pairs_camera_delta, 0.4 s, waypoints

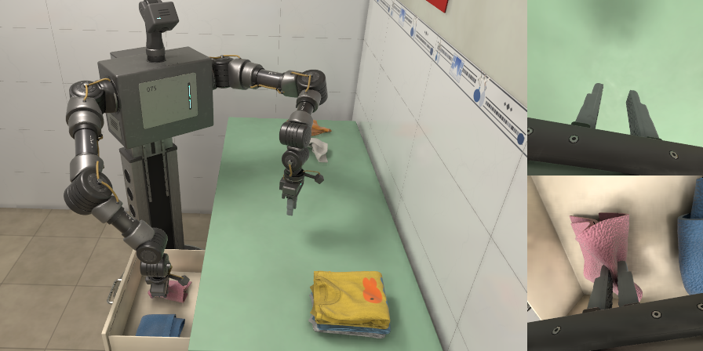R -332 383 1543, -3 55 83, -2 83 -56, 9. L 98 115 1590, -3 85 53, -33 50 -80, 32. Base. Camera 1838, 3 -85 -53

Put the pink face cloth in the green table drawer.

R: position x=-1 y=+22 z=+2 rotation rx=-4.0 ry=-0.1 rz=-0.3 grip=-3 | L: position x=+0 y=+0 z=+0 | base forward=+0 left=+0 turn_left=+0.0
